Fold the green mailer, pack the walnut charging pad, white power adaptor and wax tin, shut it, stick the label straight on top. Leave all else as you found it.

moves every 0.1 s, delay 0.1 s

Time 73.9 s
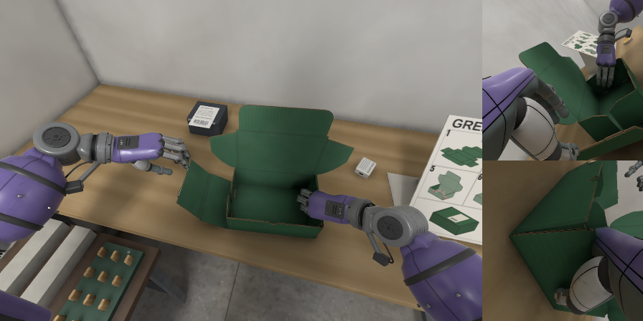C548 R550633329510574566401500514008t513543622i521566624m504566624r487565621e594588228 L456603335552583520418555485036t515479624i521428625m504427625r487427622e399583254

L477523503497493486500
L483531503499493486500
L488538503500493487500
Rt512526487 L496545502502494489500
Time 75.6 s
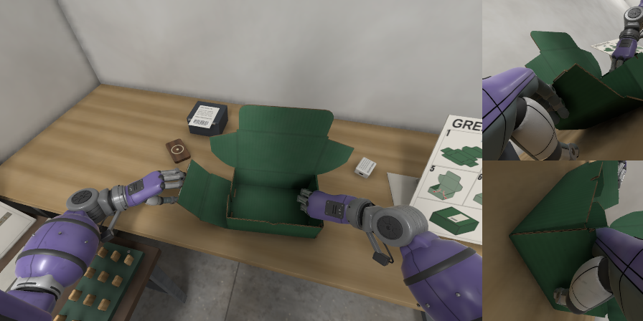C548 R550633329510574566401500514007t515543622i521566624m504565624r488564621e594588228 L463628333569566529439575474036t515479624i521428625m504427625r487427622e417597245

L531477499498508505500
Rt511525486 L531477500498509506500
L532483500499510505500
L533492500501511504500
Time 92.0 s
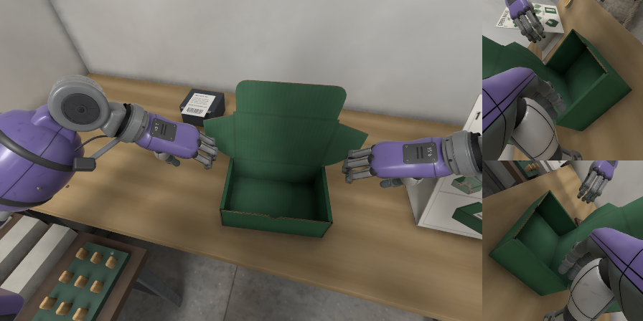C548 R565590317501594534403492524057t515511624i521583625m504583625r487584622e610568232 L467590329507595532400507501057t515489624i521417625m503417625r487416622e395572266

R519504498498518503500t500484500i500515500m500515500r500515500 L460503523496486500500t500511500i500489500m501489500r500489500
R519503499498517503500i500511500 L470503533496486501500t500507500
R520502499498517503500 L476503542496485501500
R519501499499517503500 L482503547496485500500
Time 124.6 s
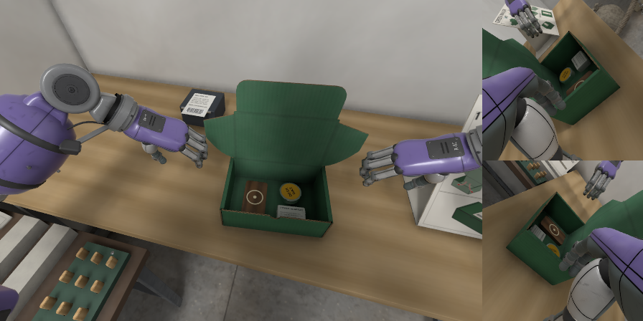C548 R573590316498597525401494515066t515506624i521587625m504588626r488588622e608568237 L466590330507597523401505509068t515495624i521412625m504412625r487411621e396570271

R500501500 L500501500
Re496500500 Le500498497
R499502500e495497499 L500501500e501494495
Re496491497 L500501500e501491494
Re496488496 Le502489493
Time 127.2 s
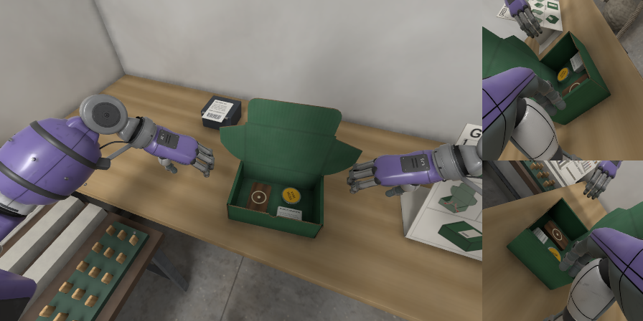C548 R574606322498597525401495515066t515506624i521587625m504588626r488588622e604574239 L467606336507597523401505509068t515495624i521412625m504412625r487411621e399576271

hold
hold
hold
hold
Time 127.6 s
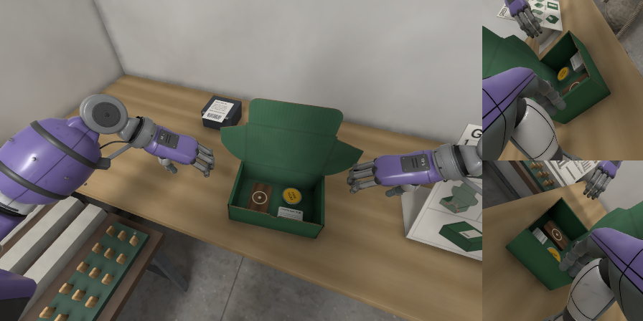C548 R574606322498597525401495515066t515506624i521587625m504588626r488588622e604574239 L467606336507597523401505509068t515495624i521412625m504412625r487411621e400576271

R503491503498503507500t500503500i500499500m500498500r500498500 L501492509495500495500t500498500i500502500m500502500r500502500
R506483505495506514500t500504500m500499500r500497500 L503483517490500489500t500497500i500501500m500501500r500504500
R507480507494507517500t501510500i500495500m500497499 L504479520489500486500t500491500i500505500m500502500
R506480507494507516500t500502500i500499500m500499500 L504480519489499487500t500499500i500501500m500501500
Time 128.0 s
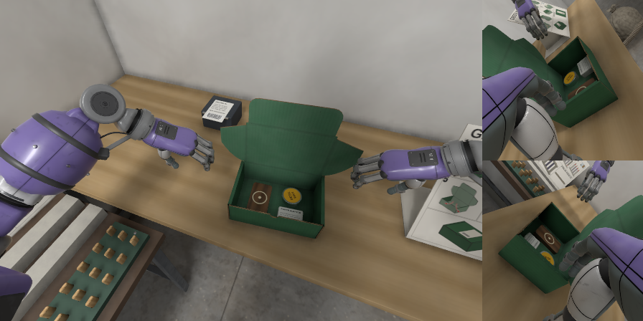C548 R575601323487597520404482521062t515509624i521586625m504587626r488585622e604573242 L468601340518597514402517508065t515492624i521413625m504413625r487414621e404576277

R506479505494507516500t500508500i500495500m500496500 L503480519489499487500t500493500i500505500m500504500
R506479505494507516500t500496500i500501500m500499500 L504480519489500487500t500502500i500501500m500502500
R504481506494507516500t500496500i500501500 L506480519489499487500
R503480509494507517500 L507479519489498487500i500499500
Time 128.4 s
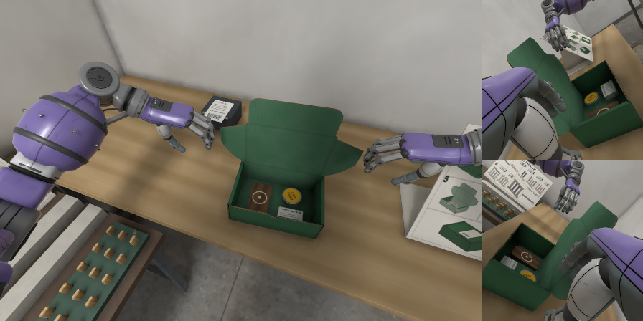C548 R577592326465593514414462533056t515513625i521583626m504584625r488585622e604572245 L471592348537593498407537503057t515488625i521417625m504416625r487415621e411574287

R500479511494507516500 L508479517488497488500
R498478513494508516500 L511479516488495488500
R494479517494508516500 L514479515488493489500
R491481519494508515500 L517480513488493489500
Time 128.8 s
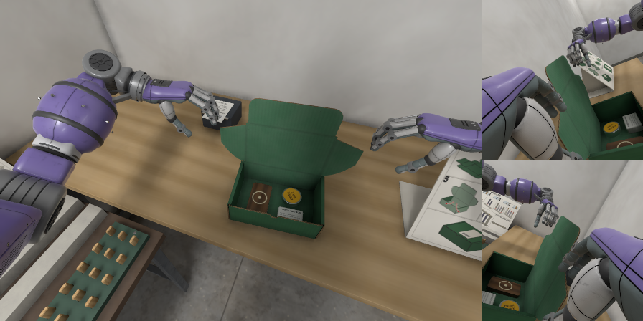C548 R576583331444582511430446547060t515509624i521584626m504584625r488585622e601572250 L476583355555582485416554490060t515491624i521416625m504416625r487415621e419573293

R487482519494508516500 L520483511487493489500
R483486518494507516500 L524487509487493489500
R478493517494505515500 L528493505488495490500
R473497515496502513500 L531498500490498491500
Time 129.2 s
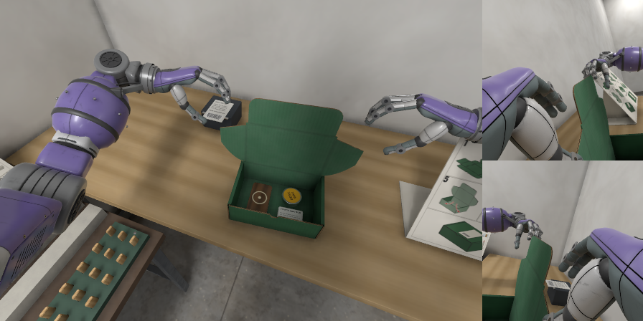C548 R569575339428568510449437559060t515509624i521584626m504584625r488585622e596574255 L486575359569568476428563470060t515491624i521416625m504416625r487415621e426574296

R470501513498499509500 L533501497493501492500
R469504511500497506500 L532503495497503494500
R468505510501496504500 L532505494499504496500
R469505508502495503500 L530506493501504497500
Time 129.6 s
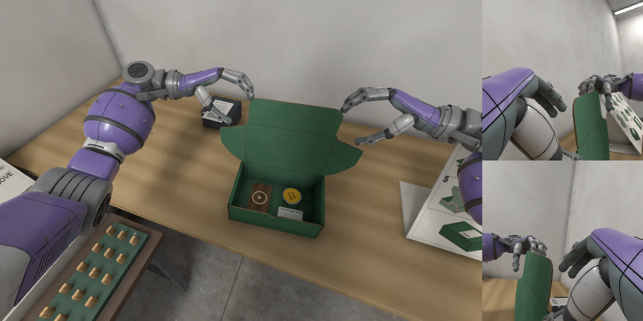C548 R555576344419558506456433560060t515509624i521584626m504584625r488585622e588577260 L500575357575558469434567466060t515491624i521416625m504416625r487415621e435578297

R478504504507496501500 L522504494506504497500
R488503500512498498500 L511502494512502496500
R495501497516499496500 L503501494516501495500
R497501495517500496500e501506492 L499501494517500495500
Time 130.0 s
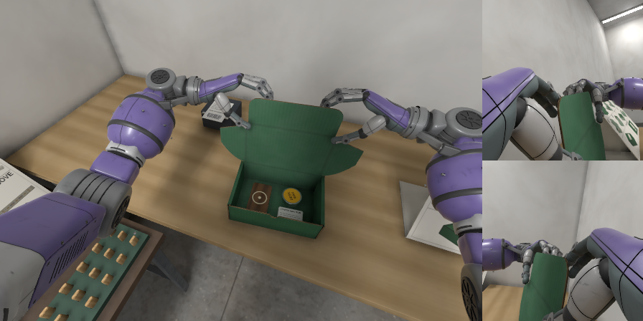C548 R547577345419558510453426548060t515509624i521584626m504584625r488585622e584579261 L508577355577558472436574478060t515491624i521416625m504416625r487415621e439580295

R498501493518500496500 L499501494518500496500
R499501493518500495500 L499501493518500496500
R499502493518500495500 L498502493518500495500
R498503492518500496500i500499500 L498503492518500495500e496507491
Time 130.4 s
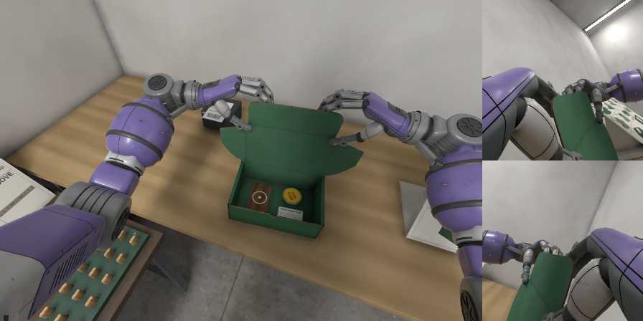C548 R546577343423558526448419527060t517509625i521585625m504584625r488585622e584583257 L508577353581558488441581499060t516491625i521416625m504416625r487415621e438584291

R498504492518500496500t498500500 L498504492519501496500t498500500e496507491
R498505492519499495500t497499500 L498505492519501496500t497501500e498508490
R498508491519499494500t496499500i501498500 L498508491518500496500t496501500
R497510490518500494500i501497500 L498510490518500496500t495502500
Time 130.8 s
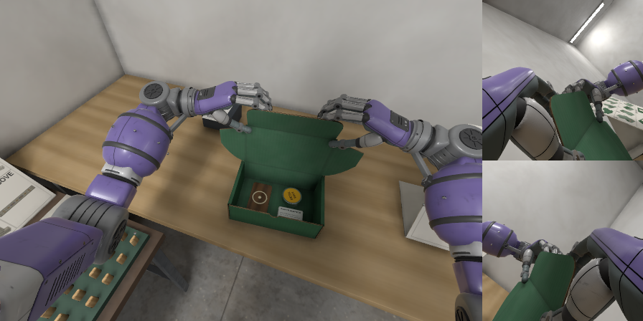C548 R546579340427554542442418504059t518511625i520586625m504584625r488585622e582587252 L507579350584554504447582522060t518489625i520414625m504416625r487415621e437588287

R497516489516500494500t495497499 L498515489517500498500t495502499i501503500
R497520489514501493500t495497499i501496500 L497519489516499500500t495503499
R498522492510501494500 L497522492512499501500t495503499i501504500
R499524495506501495500t496497500i501495500 L498524495508499502500t496504500
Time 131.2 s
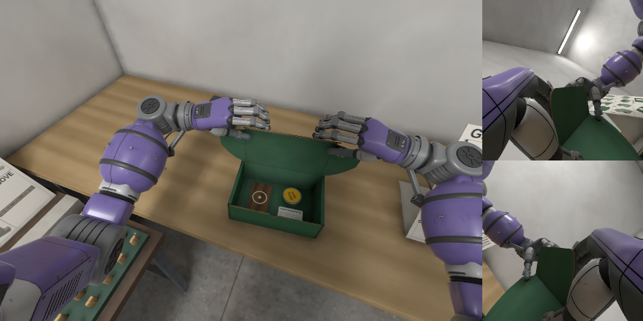C548 R545585336432549555435425487060t515510624i521587625m504584625r488585622e580592246 L506585345585549518448575541060t515489624i520413625m504416625r487415621e436592280

R500524499503501496500t497497500 L500524499504499502500i501506500
R501519500501503496500t501500500i501494500 L500519501503497502500t502500501i501507501
R504498499499509499500t503501500i501494500 L496497501500491501500
R509475497499515502500i500494500 L491475501498485499500t503498500i501507500
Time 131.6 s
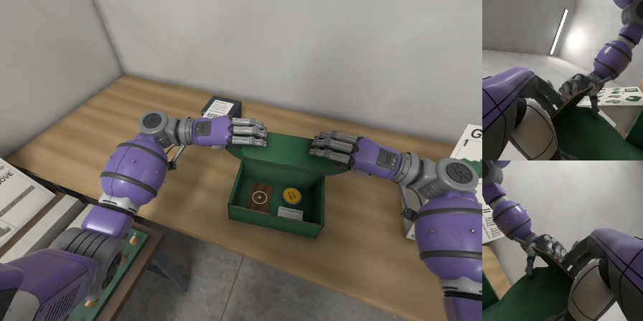C548 R545592335437550559431429486062t513508624i522585625m504585625r488585622e579594241 L505592344583549525445571543063t513492624i522414626m504415625r487415621e435595275

R513468496499518504500i500495500 L487468503497482498500
R516472498498518504500 L485472507496482497500i500503500
R518480502496517504500i499503500 L485480510495483498500i499501500
R517487504494515505500 L486487511493485499500i499497500
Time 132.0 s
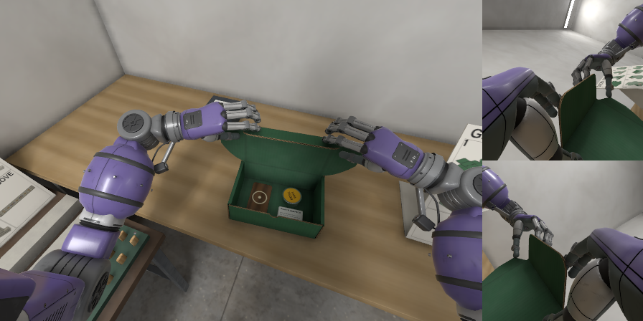C548 R552580335452549573434425506059t515509624i522580625m504584625r488585622e580596232 L499580347576549543438575524058t515490624i522420626m504415625r487415621e431597268

R516491504491514505500 L487491511490486499500i499496500
R514495504489511505500i500502500 L489495510487488500500
R513499504487510505500 L491499510485490502500i500498500
R512501505485509506500 L492501510484492503500
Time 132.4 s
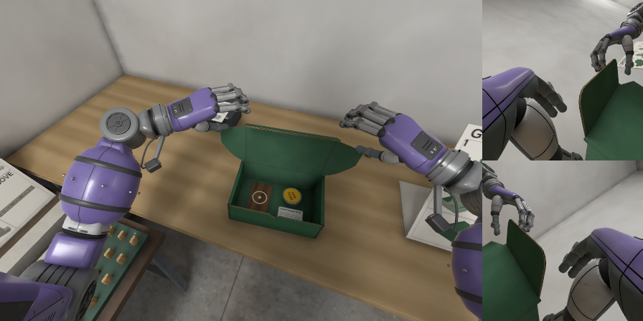C548 R559577336462557573443424529060t515509624i521584625m504584625r488585622e584595229 L493577352567557548436577499060t515490624i521416626m504415625r487415621e426596267

R512502505484509506500 L492502510484492502500
R512503504484508506500 L492503509484491502500
R512502504484508506500 L491503509483491503500
R512503504484508505500 L491502509483492503500
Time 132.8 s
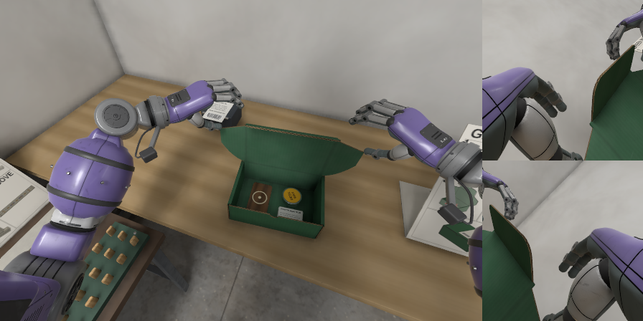C548 R564579338465570562454429554061t515509624i521584625m504584625r488585622e590591230 L489579356559570541435571472060t515490624i521416626m504415625r487415621e422592270

R512503504485508505500 L491503509483492502500
R513504504484509506500 L490504510483491502500
R512504504486509506500 L491505509485491501500
R512505503487510506500 L491505509486490500500
